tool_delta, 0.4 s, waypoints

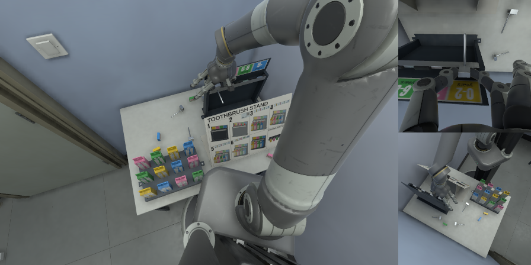R 86 617 538, -2 97 23, -96 4 -27, 23, tips 0 -26 176, 30 111 168, 0 20 178, -30 111 168. Base. Head 14 64. Camera 881, 0 90 43, 100 0 0

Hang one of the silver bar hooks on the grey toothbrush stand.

R500500500500500500497t500500500i500500500m500500500r500500500 B500500500
